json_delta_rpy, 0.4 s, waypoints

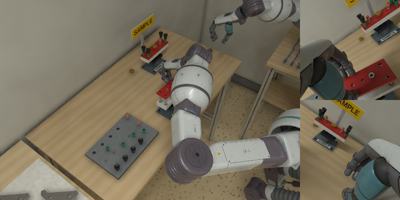R 691 -115 239, 0 0 -100, 99 15 0, 28, tips 21 34 153, 34 82 155, 9 82 154. L 677 257 196, 0 0 -100, -99 -14 0, 35, tips 20 -31 152, 33 -83 154, 10 -88 154. Camera 92 997 1123, 47 -47 -75, -71 -71 0

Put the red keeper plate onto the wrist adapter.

{"right": {"position": {"x": -0.4, "y": -0.3, "z": 0.3}, "thumb": {"thumb_x": 0.0, "thumb_y": 0.1, "thumb_z": 0.0}, "index": {"index_x": 0.0, "index_y": 0.1, "index_z": 0.0}, "middle": {"middle_x": 0.0, "middle_y": 0.1, "middle_z": 0.0}}, "left": {"position": {"x": 1.4, "y": 1.0, "z": -1.4}, "rotation": {"roll": -0.8, "pitch": -0.7, "yaw": 3.2}, "grip": 0.16, "thumb": {"thumb_x": 4.2, "thumb_y": -24.1, "thumb_z": -7.0}, "index": {"index_x": -1.1, "index_y": 8.5, "index_z": -2.0}, "middle": {"middle_x": -0.9, "middle_y": 12.3, "middle_z": -4.3}}}
